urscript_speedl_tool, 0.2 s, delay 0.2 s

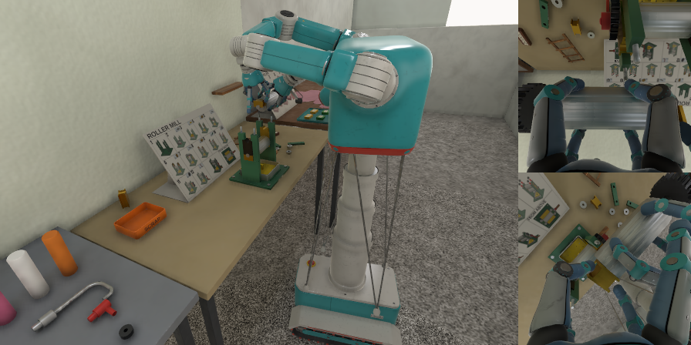R -18 295 1109, 22 95 24, 88 -8 -46, 41, tips 0 -27 123, 96 0 108, 0 27 123, -92 0 112. L 20 320 1178, -65 68 34, 10 52 -85, 73, tips 0 44 123, 45 0 123, 0 -42 123, -43 0 123. Base. Camera 619, -3 49 87, 100 6 0

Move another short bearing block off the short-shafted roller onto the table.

speedl(in_tool([0.000, -0.001, 0.002, 0.00, 0.00, 0.00]), a=5) # right
rq_move(174) # right
set_thumb([0.000, 0.006, 0.000]) # right
set_index([0.000, 0.000, 0.000]) # right
set_middle([0.000, 0.000, 0.000]) # right
set_ring([0.000, 0.000, 0.000]) # right
speedl(in_tool([0.000, 0.000, 0.000, 0.00, 0.00, 0.00]), a=5) # left
rq_move(137) # left
set_thumb([0.000, 0.000, 0.000]) # left
set_index([0.000, 0.000, 0.000]) # left
set_middle([0.000, 0.000, 0.000]) # left
set_ring([0.000, 0.000, 0.000]) # left
set_base([0.000, 0.000, 0.00])
